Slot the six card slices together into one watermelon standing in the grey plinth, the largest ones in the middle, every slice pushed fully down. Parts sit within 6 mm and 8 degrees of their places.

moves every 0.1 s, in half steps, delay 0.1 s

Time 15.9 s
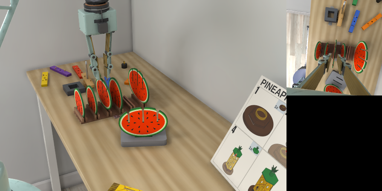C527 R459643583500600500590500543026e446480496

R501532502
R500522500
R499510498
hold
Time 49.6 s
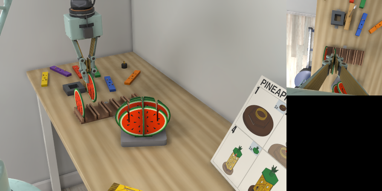C527 R446643582500600501591499542004e438478495

R544414473497514499500
R556424464496514500500
R564434458496514502500
R575446453498514501500
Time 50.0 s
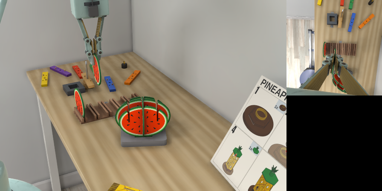C527 R455624576500600501594500533004e443464485

R580458450497514499500
R583474448497514499500
R586488444496514497500
R587496442496514497500
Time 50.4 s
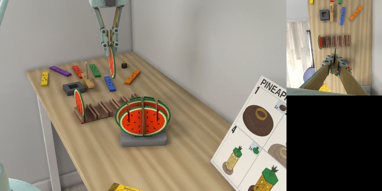C527 R472614565499600501597501523004e453455475

R586502444497514499500
R586506444497514499500
R586510444499514498500
R582514446498512496500
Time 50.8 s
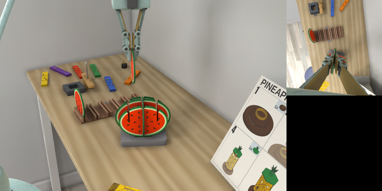C527 R494614552499600501599501510004e466452467

R576520452498510496500
R556526464496506497500
R531530477
R513524491499502498500
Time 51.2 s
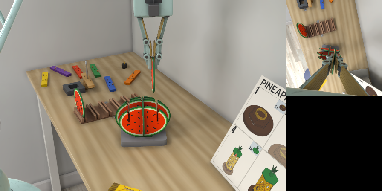C527 R508618543499600500600501504004e473452465

R502518499
R498510501
hold
hold
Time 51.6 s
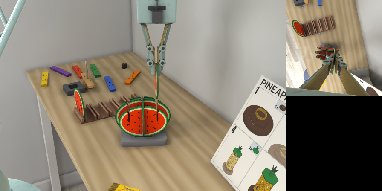C527 R509623542500600500600500504004e475454466

R500500500
hold
hold
R500508500499500498500
R499516498
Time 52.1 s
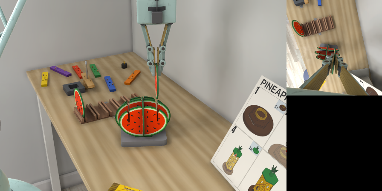C527 R510623542500600500600500504004e475454466

R499530498
R500540500
R501548502
R500546500
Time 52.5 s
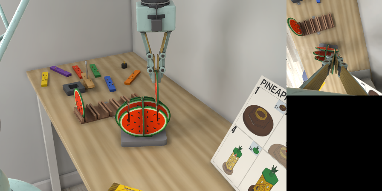C527 R509632542500600499600500504004e477459471

R499538498
R500528500
R500522500
R500522500
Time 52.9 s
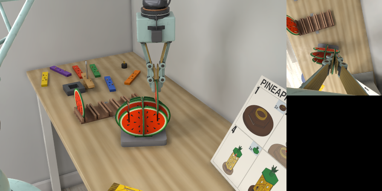C527 R509638541500600500600500504004e478462473

R500522500
R500524500
R500524500
R500522500
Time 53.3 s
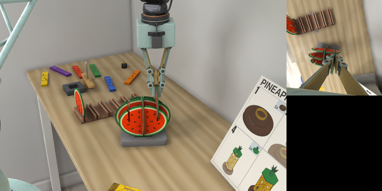C527 R509643541500600499600500504004e479466476

R500514500
hold
hold
R500500500500500500510
R500500500500500500507
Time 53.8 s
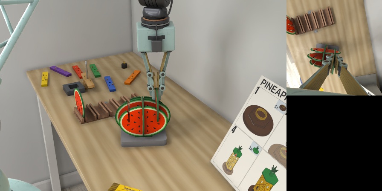C527 R509645541500600500600500504004e479467476

hold
hold
R499500503
R498496514
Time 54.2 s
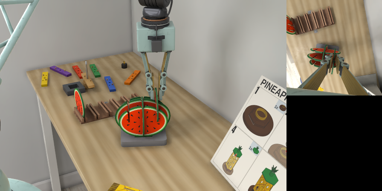C527 R509645541500600500600500504013e479467476

R499496530
R501498540
R501506545
R499522530
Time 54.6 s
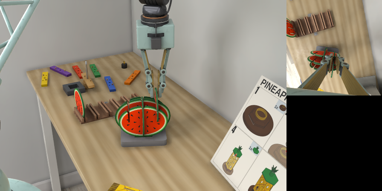C527 R509645547500600499600500504013e478469479

R499538512
R500540500
R499532494
R500520496
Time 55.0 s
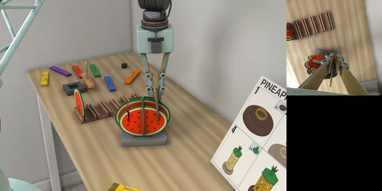C527 R509652551500600499600500504013e480476484

hold
R500498500
R500498500500500500487
hold
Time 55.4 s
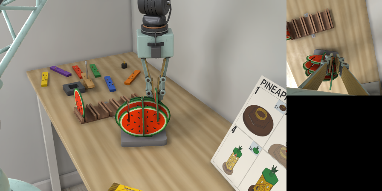C527 R509654550500600500600500504013e480476484

hold
hold
hold
hold
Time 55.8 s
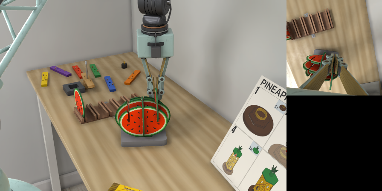C527 R509654550500600499600500504004e480476484

R500502500
R500510500
R500522500
R500530500
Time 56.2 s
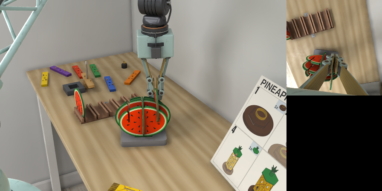C527 R509655550500600499600500504004e480477484

R500532500
R500532500
R500532500
R499530498
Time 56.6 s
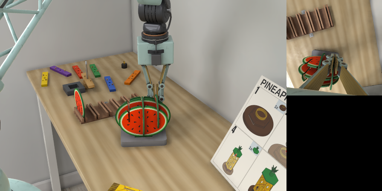C527 R509662550500600499600500504004e481482487

R499528498
R500520500
hold
hold
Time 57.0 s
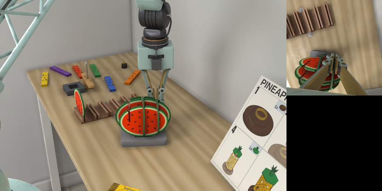C527 R509664550500600499600500504004e482484488

R500500500500500500500
hold
hold
hold
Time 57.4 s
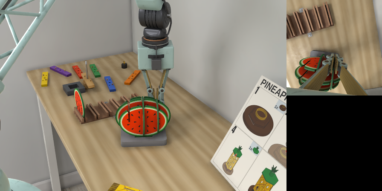C527 R509664550500600499600500504004e482484488

hold
R500502500500500500510
R500502500500500500507
hold
hold
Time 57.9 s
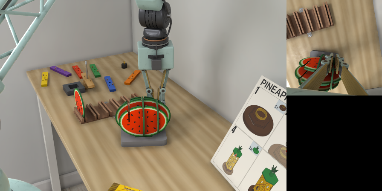C527 R509665550500600499600500504014e482484488

R500494500
R499480498502500499500
R499460498
R499430498
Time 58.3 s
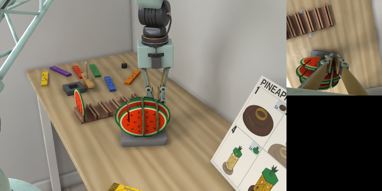C527 R509662550501600500600499504013e481483487

R500414500500500500513
R494422501
R481444507498498501500
R451458519498494501500
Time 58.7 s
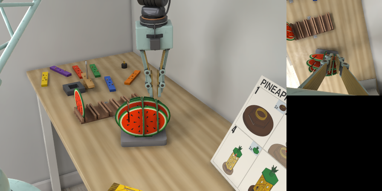C527 R508645551501600501600499504018e478471481

R423466529498488501500
R406474535498484501500
R399484536498484501500
R398492537498484501500
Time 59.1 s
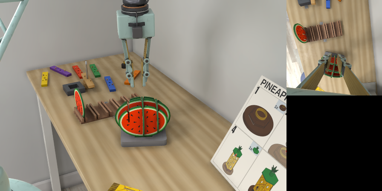C527 R491638557501600500599499513026e467466481

R396494538501482502500
R396498538501482502500
R396500538501482502500
R397506540500482504500
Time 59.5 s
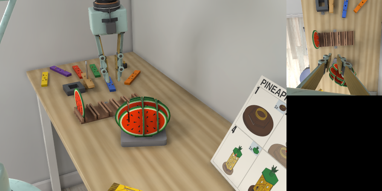C527 R465637566502600500596498528026e449467486

R399508539500482504500
R399512539502482504500
R403516534501484502500
R419524531501490502500
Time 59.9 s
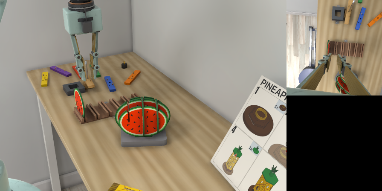C527 R445639573501600499592500540026e439470490

R441526521502494504500
R470522511
R493518504
R503512501
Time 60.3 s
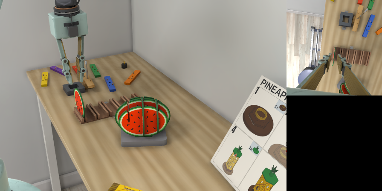C527 R434644577501600499590500543026e430475494

R502506499
hold
hold
hold
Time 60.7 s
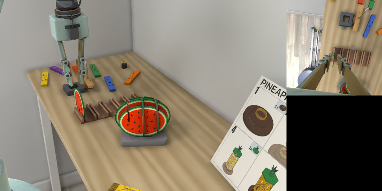C527 R434645577500600500590500543026e431476495

R502510499
R502526499
R501540502
R499546503
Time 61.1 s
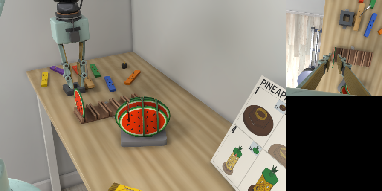C527 R434650577500600499590501543026e431479497

R500548500
R499542498502500499500
R500530500
R500520500
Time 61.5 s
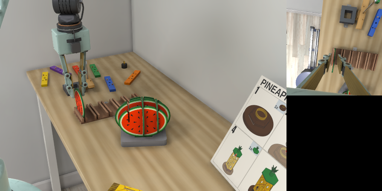C527 R434659577500600500590500543026e431485500

R500510500
hold
hold
R500500500500500500474
hold
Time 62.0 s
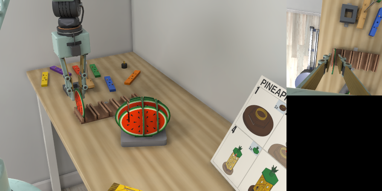C527 R434661577500600500590500543026e431486501

hold
hold
hold
hold
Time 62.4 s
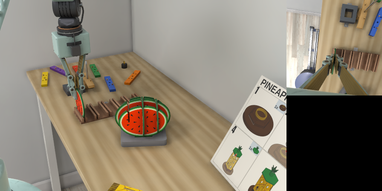C527 R434661577500600500590500543004e431486501

R500498500
R500484500
R500466500
R502442499
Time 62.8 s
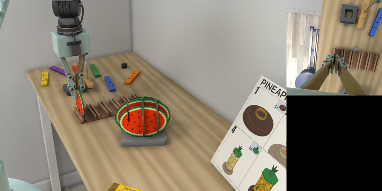C527 R434658577500600500590500543004e431483499

R504424498
R510410493498506501500
R518404486498512501500
R531410477497514499500
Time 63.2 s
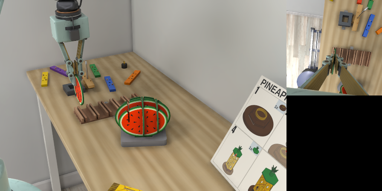C527 R436641576500600501592500540004e432470490

R543416469496516500500
R554428461496516502500
R566442453497516499500
R574458446497516499500
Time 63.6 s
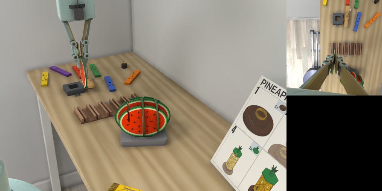C527 R444625570500600501595500531004e437460482

R578472442497518499500
R582488442497518499500
R582498440497516499500
R584502441496516497500
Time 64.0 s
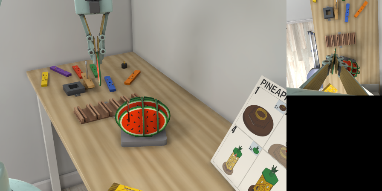C527 R461618557499600501598501518004e447452473

R583504439496516497500
R575506445497512499500
R564508454499510498500
R541512470
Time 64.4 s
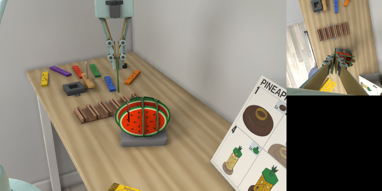C527 R479619545499600501600501507004e457448466

R519514485
R506516495496500497500
R502516499
R501510502
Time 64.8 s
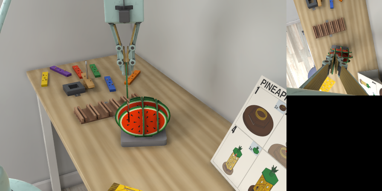C527 R485622540500600500600500504004e461449466

hold
R499500498
hold
hold
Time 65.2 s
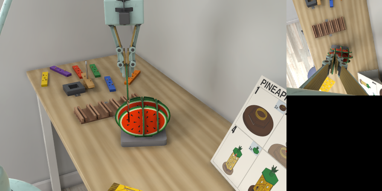C527 R485623540500600500600500504004e461449467

hold
R501506502
R501516502
R500530500
R499542498
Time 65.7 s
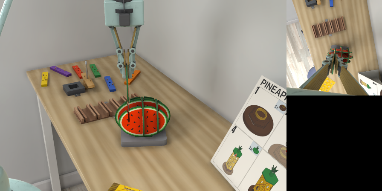C527 R485625541500600500600500504004e462452469

R500548500
R500546500
R500538500
R500528500
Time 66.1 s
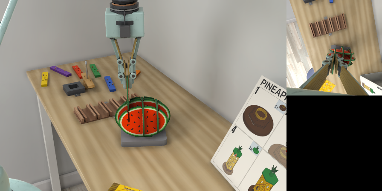C527 R485634540500600499600500504004e463456473

R500522500
R500522500
R500524500
R500524500
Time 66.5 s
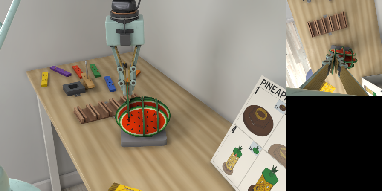C527 R485641540500600500600500504004e464460476

R500522500
R500520500
R500514500
hold
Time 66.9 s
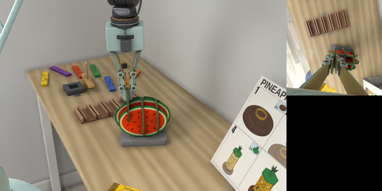C527 R485644540500600500600500504004e465462478

hold
hold
R500500500500500500510
R500500500500500500507
hold
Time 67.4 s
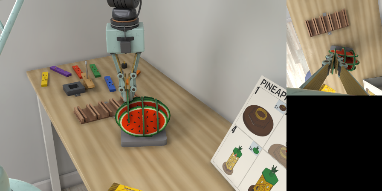C527 R485645540500600500600500504004e465462478

hold
hold
hold
R500498509
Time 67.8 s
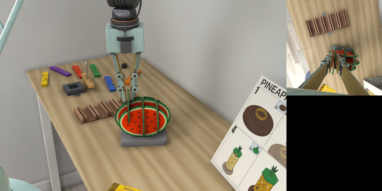C527 R485645540500600500600500504013e465462478

R500496522
R500498534
R498502544
R499512541
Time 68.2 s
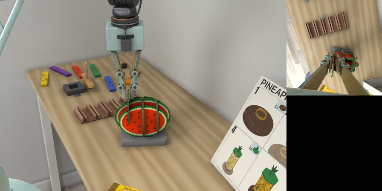C527 R485645545500600500600500504013e464464480

R500530522
R499542503
R500538496
R500524496
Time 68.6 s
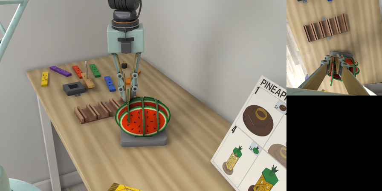C527 R485650550500600499600500504013e465470485

R501510497
hold
hold
R500502500500500500487
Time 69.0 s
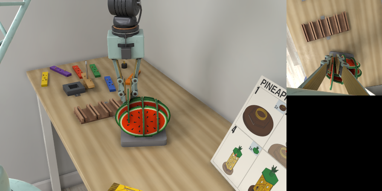C527 R485653549500600500600500504013e465472486

hold
hold
hold
hold
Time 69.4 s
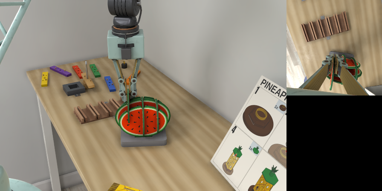C527 R485654549500600500600500504004e465472486

hold
R500504500
R500514500
R500526500
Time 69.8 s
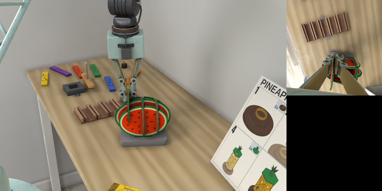C527 R485654549500600500600500504004e465472486

R500532500
R500532500
R500532500
R500530500
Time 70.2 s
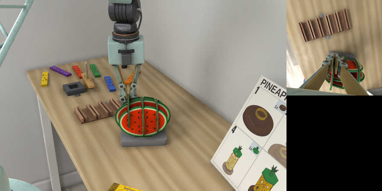C527 R485660549500600499600500504004e466476489

R500528500
R500522500
hold
hold
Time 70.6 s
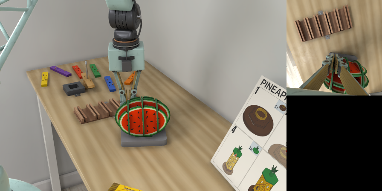C527 R485665549500600499600500504004e467480491

hold
R500500500500500500500
hold
hold
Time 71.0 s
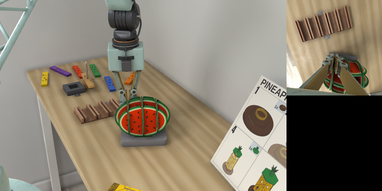C527 R485665549500600499600500504004e466480491

hold
R501502502500500500510
R501502502500500500507
hold
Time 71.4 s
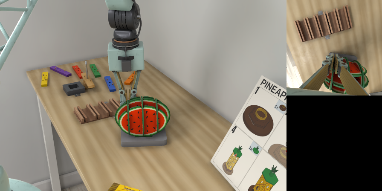C527 R485665550500600499600500504005e466480491

R500500500
R500494500500500500486
R501482497503500501500
R501462497
